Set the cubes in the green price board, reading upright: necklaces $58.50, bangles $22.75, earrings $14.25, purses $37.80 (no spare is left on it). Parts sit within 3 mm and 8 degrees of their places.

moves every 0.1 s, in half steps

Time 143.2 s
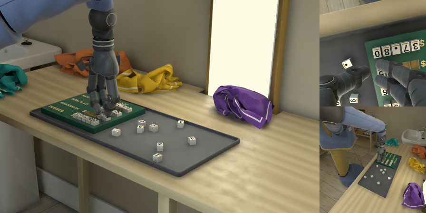C521 R462640609500600500450500587008t500484676i515515678m485515678e514506526

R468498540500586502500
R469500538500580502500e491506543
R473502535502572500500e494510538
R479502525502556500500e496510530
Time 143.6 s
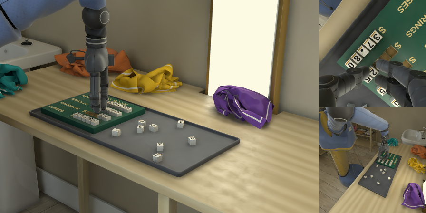C521 R456641617500600500508500600008t500484676i515515678m485515678e511506537

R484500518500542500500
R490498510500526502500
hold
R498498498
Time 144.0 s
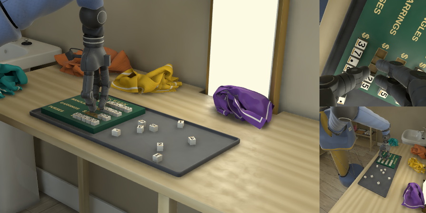C521 R454641620499600499529501596008t500484676i515515678m485515678e510506541

hold
R498498498t500498500i500502500m500502500
R503494493502488498500t500493500i500507500m500507500
R507492484502472498500
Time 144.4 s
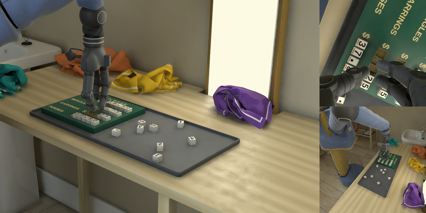C521 R455641620500600500525500597012t500482676i515516678m485517678e510506540

R515490474500452500500
R521492467500436500500m500502500
R524494460500422500500e520514451
R525496457500416500500e521518446
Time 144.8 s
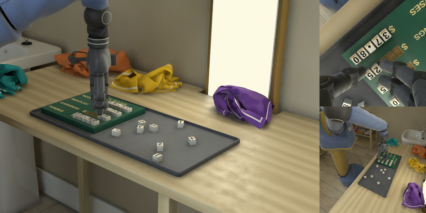C521 R459640613500600501480499598022t500477676i515521678m485522678e513506531

R527498457498414498500e518516451
R527498457500414498500
R527498457500414498500
R527500457500414498500
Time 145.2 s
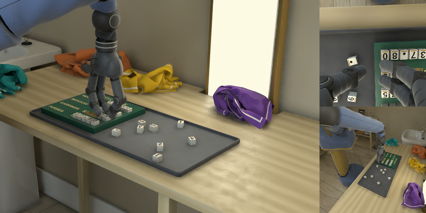C521 R466640604500600501425499566022t500477676i515521678m485522678e517509519

R526504459498418498500
R523510464498426498500e519528455
R518512469500438500500
R513512477500454500500
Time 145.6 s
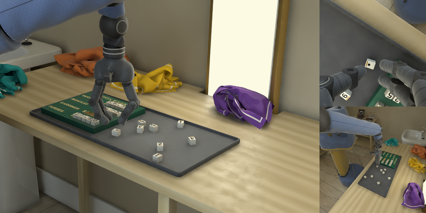C521 R471643596499600500401499516022t500477676i515521678m485522678e520514508

R507506486500470498500
R503502493500486498500
hold
hold
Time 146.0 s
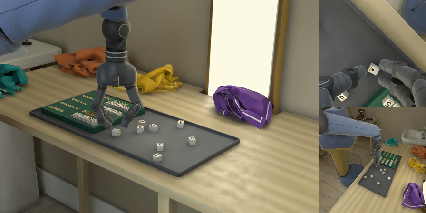C521 R473644594500600500400500502022t500477676i515521678m485522678e521515507

R495504497500508500500t500498500i500502500m500502500
R493510497500514500500
R493516497500512498500
R496518499
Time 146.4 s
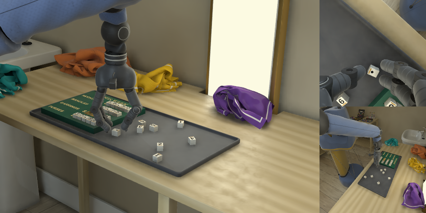C521 R472646594500600500400500509025t500475676i515523678m485523678e521516508

R496514499
R498508498
hold
hold
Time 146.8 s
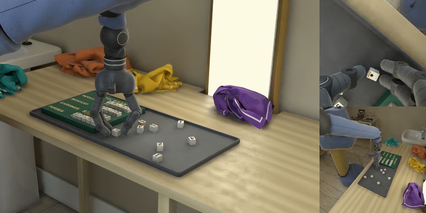C521 R472649594500600500400500510026t500475676i515523678m485523678e521516510

hold
Rt500505500i500496500m500495500
hold
Ri500496500m500495500
Rt500505500i500496500m500495500
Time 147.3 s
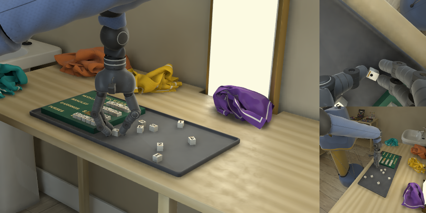C521 R472649594500600500400500510018t500479676i515520678m485520678e521516510

Ri500496500m500495500
Rt500501500i500496500m500499500
Rt500502499i500500499m500498499
Ri500501500
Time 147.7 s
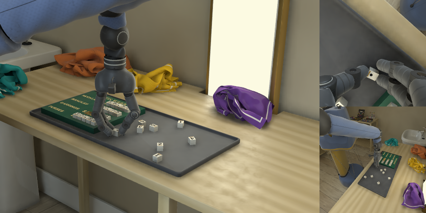C521 R472649594500600500400500510013t500481677i515516678m485518679e521516510

Rt500504499i500499500m500496499
R498492498t500503499i500499500
R498484498
R498476498
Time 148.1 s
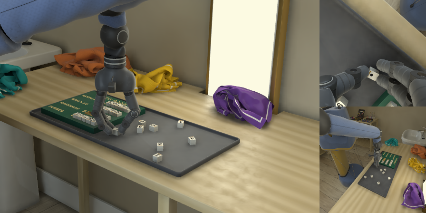C521 R472648594500600500400500510012t500482676i515516677m485518679e521516509

R495470503500508500500
R488466513500522500500
R482470522500542500500
R476480532500560500500e493488532
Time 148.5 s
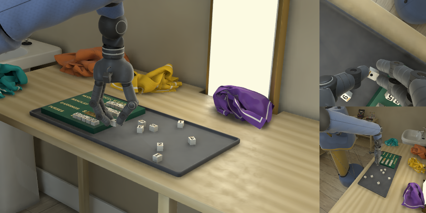C521 R470642596500600500404500526012t500482676i515516677m485518679e519512511

R471486537500572500500
R470492541500582500500
R468494542500586500500
R466496542502588502500
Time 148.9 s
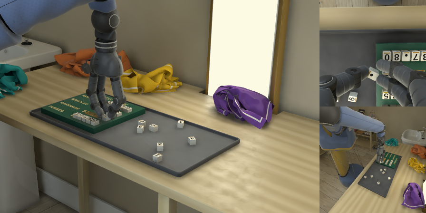C521 R464640605501600499435501576012t500482676i515516677m485518679e515507523

R467496544502588502500e492502547
R468498542500588500500e491502551
R470500539500580500500e490502547
R473502535502572500500
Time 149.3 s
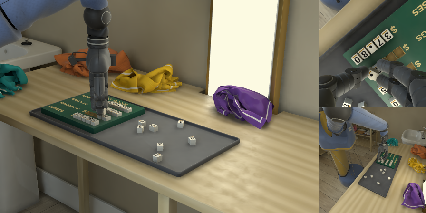C521 R458641615500600499493501600012t500482676i515516677m485518679e512505535

R477502528502558502500
R482502520502542502500
R488500513502528500500
hold
